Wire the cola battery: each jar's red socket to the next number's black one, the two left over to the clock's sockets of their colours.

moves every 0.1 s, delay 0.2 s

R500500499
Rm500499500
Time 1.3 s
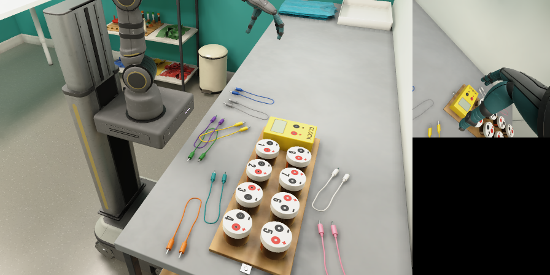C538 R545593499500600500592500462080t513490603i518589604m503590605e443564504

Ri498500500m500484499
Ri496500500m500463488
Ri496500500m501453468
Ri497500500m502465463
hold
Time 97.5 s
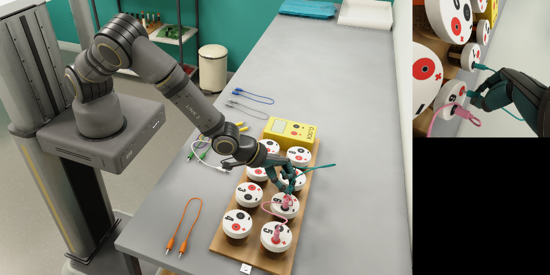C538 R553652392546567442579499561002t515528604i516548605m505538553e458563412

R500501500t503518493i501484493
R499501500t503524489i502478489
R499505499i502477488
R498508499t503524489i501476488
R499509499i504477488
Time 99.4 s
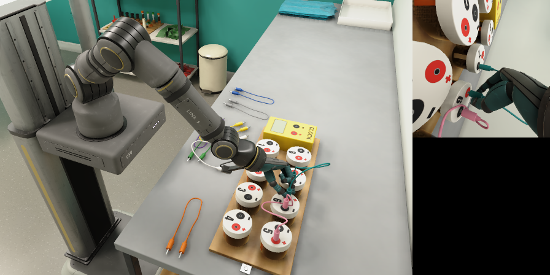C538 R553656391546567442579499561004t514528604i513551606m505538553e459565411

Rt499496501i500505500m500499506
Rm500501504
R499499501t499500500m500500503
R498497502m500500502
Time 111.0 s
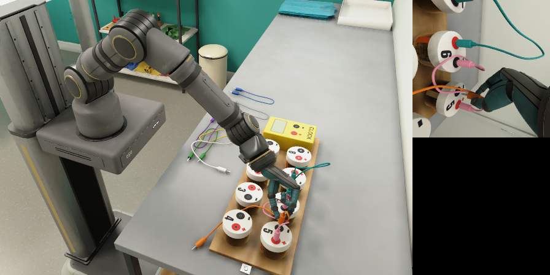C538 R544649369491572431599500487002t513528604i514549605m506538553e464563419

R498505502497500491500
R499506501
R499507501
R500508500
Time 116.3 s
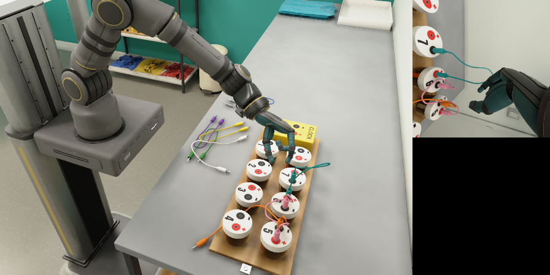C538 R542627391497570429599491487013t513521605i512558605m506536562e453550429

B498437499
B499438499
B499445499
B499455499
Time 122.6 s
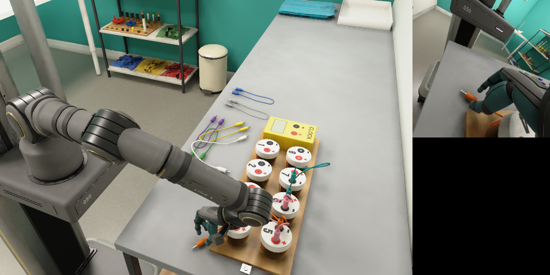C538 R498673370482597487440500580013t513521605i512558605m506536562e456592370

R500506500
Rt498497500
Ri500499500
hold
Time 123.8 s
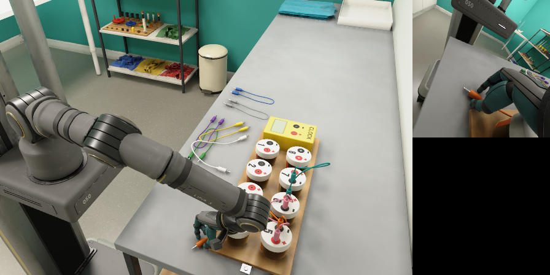C538 R497677370482597487441500580008t513525604i513556605m506536562e457595370

Rt501503500i501492499
Rt500504500i500492499
Rt500505500i500493500
Rt500503499i500495498
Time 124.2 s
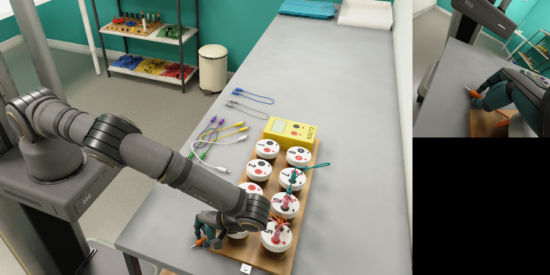C538 R498677371482597487441500580004t513528605i513553606m506536562e457595371

Rt502509497i502490496m500500498
Rt502514494i503485493m500500497
hold
Rt501514495i502485495m500500497
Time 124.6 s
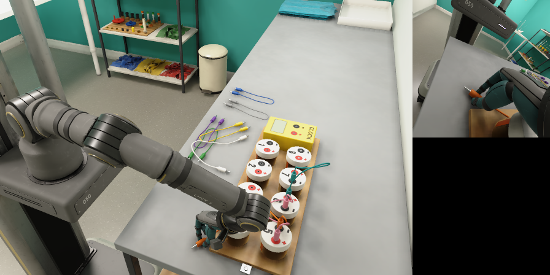C538 R498677370482597487441500580001t512529604i513551606m506536561e457595370

Rm500500497
hold
Rt502514495m500500497
hold
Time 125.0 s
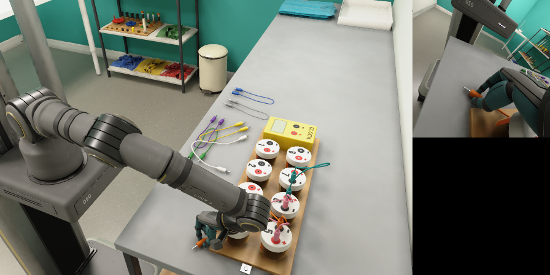C538 R498677370482597486441500580001t512530604i514550605m506536558e457595370

R500500499
R500497500m500501498
R501489504501501499500
R502482509501503499500
R502482509t502510497i502490497m500501499
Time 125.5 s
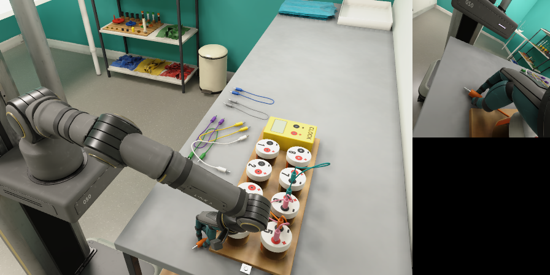C538 R498677370482597487441500580001t512530604i513550606m506537554e457595370

R501488506501502499500t501507498i501494498
hold
Rt501507498m500500501
hold
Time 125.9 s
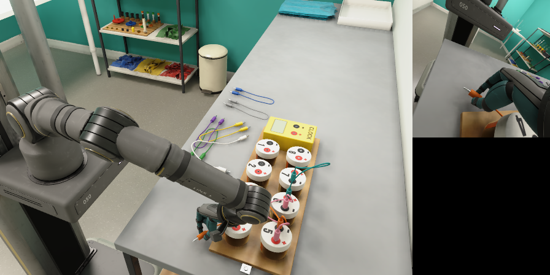C538 R498672373483598488443500582002t513529604i514550606m506538553e456591370

hold
R503488511501503498500
R507476523503506496500
R510465536504510494500
R512460542505512492500
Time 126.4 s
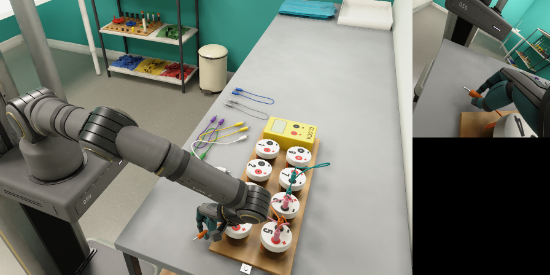C538 R499672373483598489443500582002t513529604i513550606m506538554e456590370

R513460541506515491500
R514461535506517489500i501492498
R514464525507521486500
R515466514507524483500
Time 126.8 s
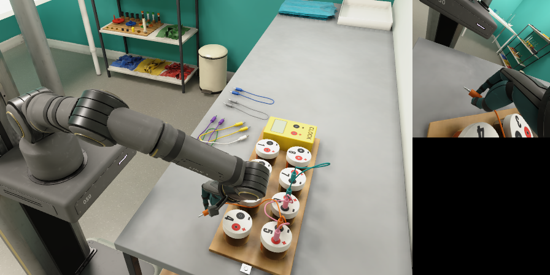C538 R502661385490599494453500588002t513529604i513550606m506538554e452580371

R515468504507527480500t501509498i501491497
R516469497506529478500t501511497i501490496m500500499
R516470494504530477500t501509497i501491497
R516471493502530477500t501507498i501494498
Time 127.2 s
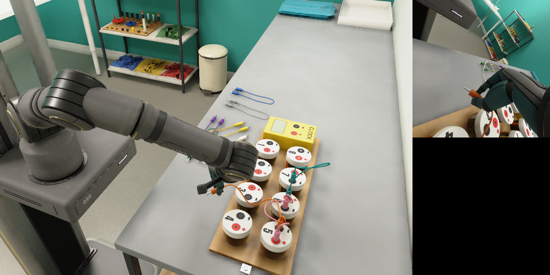C538 R508650391506600501474501597002t513529604i513550606m506538554e444570369

R516472493500530477500
R516473493498531477500m500499501
R515475493496531477500
R513479492495531477500
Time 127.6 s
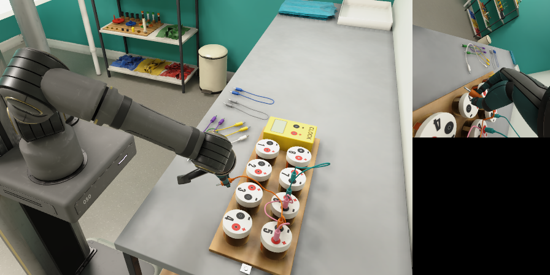C538 R514641389529596498506500600002t512529604i513550606m506538553e432560367

R509485490493531478500
R505491488491531478500t501508498i501492498
R501496486488531479500t501507498i501493498
R499500485486530480500
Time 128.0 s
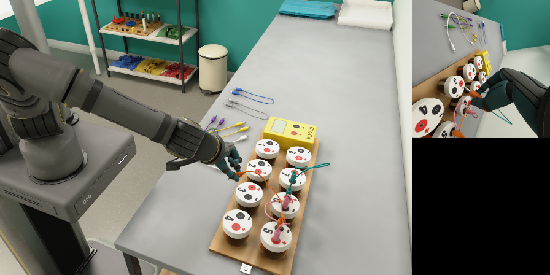C538 R518634387548586481537500593002t512529604i513550606m506537554e421553369

R498502484485531482500
R498502484484531482500e508513487
R498502484483531483500t501508498e521512494
R499502484482531485500t501509497i502491497e533513499
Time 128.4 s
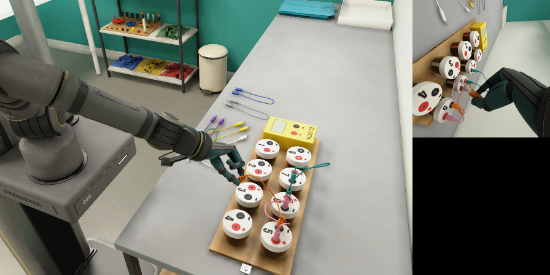C538 R519633382554571454565501576002t512529604i513550606m506537554e415554366

R499503484480531487500t501511496i502489496m500501499e543514506
R500504484479531488500t501512496i502488496
R500507485480529490500t502513495i502487495
R501511487481526492500t502515494i502486494
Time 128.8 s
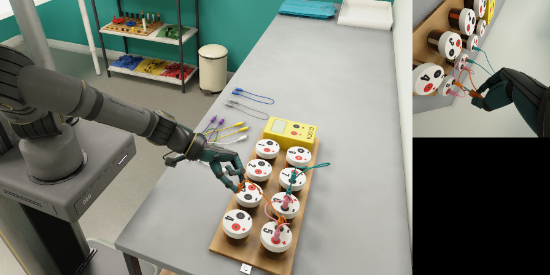C538 R518633376544552427586500551001t512530604i514550606m506537554e423558364

R501519490484521495500t502515495
R501526493487516497500
R501532496491511498500t502512496i502488496e536536506
R501534498494507499500t501508498i501493498e530535504
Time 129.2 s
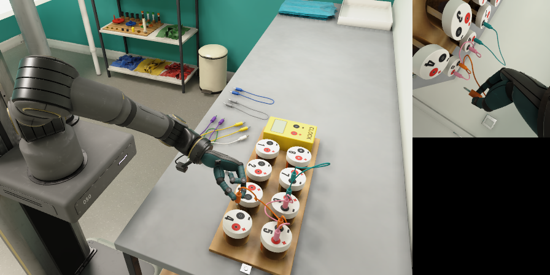C538 R517636371524532408597500525001t512530604i513550605m506538553e438565368

R502533499496505499500t501506498i501494498e524532503
R502528500e519526504
R501519500498502500500m500499501e512518503
hold
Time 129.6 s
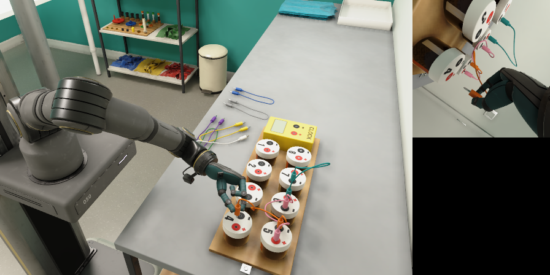C538 R517645370515524404599500515002t512529604i513550605m506538553e448575369

hold
hold
R500500500
hold
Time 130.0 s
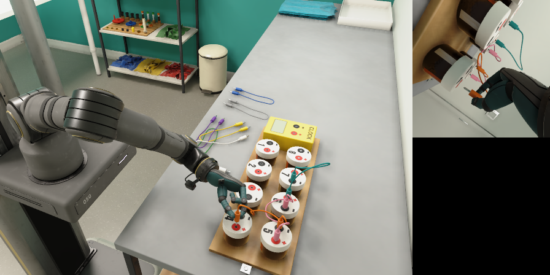C538 R518650370513522403599500514002t512529604i513550605m506537554e451580370

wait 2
R500503499502500499500
R499507499503500498500
R499510499504500498500
R499510499
hold
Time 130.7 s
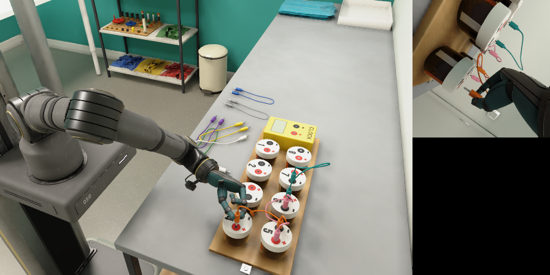C538 R518651371514524404599499514002t512529604i513550605m506537554e452580370

R500504500
hold
hold
hold
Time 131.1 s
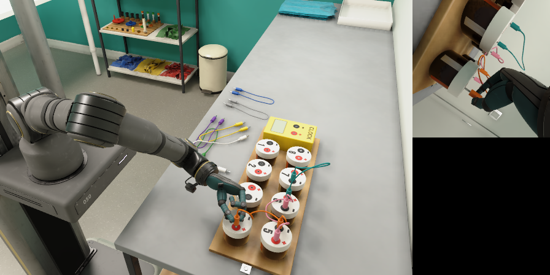C538 R518654371514525404599498514002t512529604i513550605m506537554e452582369

Rt502509497i501493498
R500501499t502512496i501490497
R499504499i502489497m499501499
R499507499
R499508500i502489496
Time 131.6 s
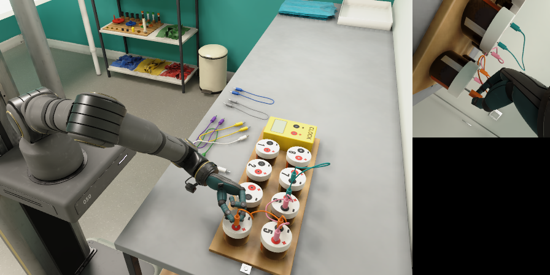C538 R518654371514525404599498514001t512530604i513550605m506537554e452582369

R499508500500500500500t503514495i502486494
Rt505516494i503483493
Rt505518493i504481493
Rt505521491i504479491
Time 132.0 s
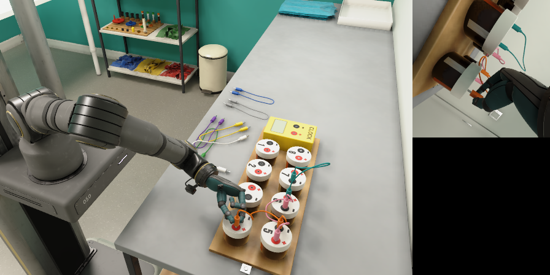C538 R517655371514525404599498514001t511530604i513550605m505538553e453583369

Rt505522490i500476488
Rt506523489i497475487
Rt507520491i502478490
Rt508514495i502486495
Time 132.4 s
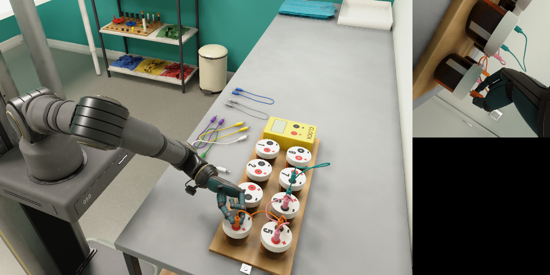C538 R517656371514525404599497514000t510531604i515550606m505538553e453584370

Rt507511497i501489496
Rt503505498i500494498
Rt499501500i500499500
Rt499500500i500501500
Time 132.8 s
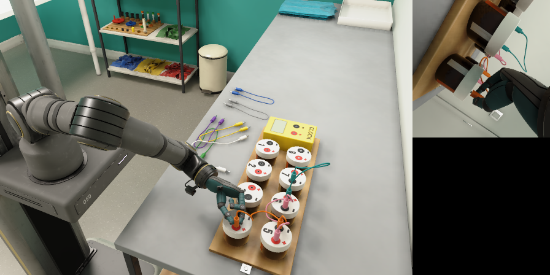C538 R517656371514525404599498514001t511530604i514550606m505538553e453584370

Rt500499500i500501500
Rt501499499i500502499
Rt501498499i500502499
Rt502494500i500506500m500499503
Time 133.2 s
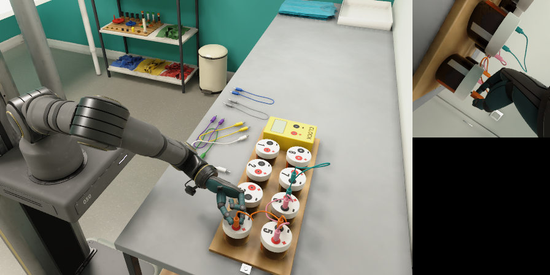C538 R517656371514525404599498514004t509528604i514552606m505538553e453584370

Ri499504500
Rt502496501m500499506
Rt501498501m500498504
R500499501m500498504
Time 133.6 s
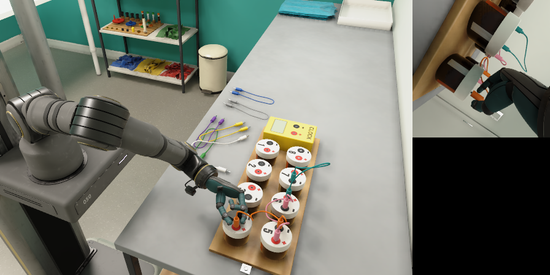C538 R517656371514525404599498514010t511524604i513557605m505537555e453584370

R499498504t501499500m500499503
R498496512
R496494521m500501501
R495488533m500501501e508502512
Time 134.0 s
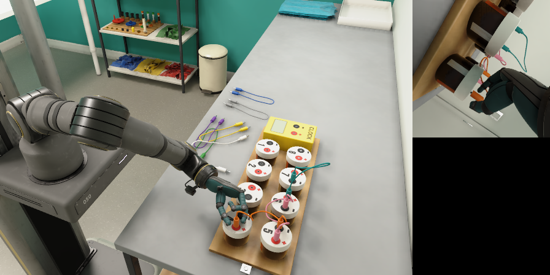C538 R517656371514525404599498514011t512522605i513557605m505535560e453584370

R493481543
R492472549m500501501
R491463553m500501501
R491456552e504474530
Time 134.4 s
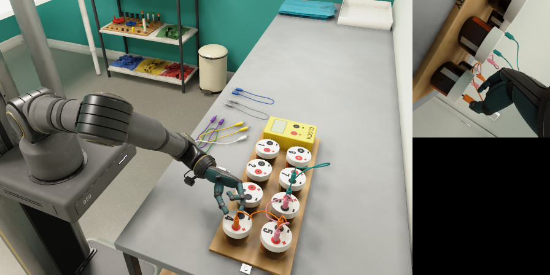C538 R516654379514525404599498514012t513521604i513557605m505536561e455584372

R491451547e497460537
R493449538e490453539
R495451526e484455530
R497461515
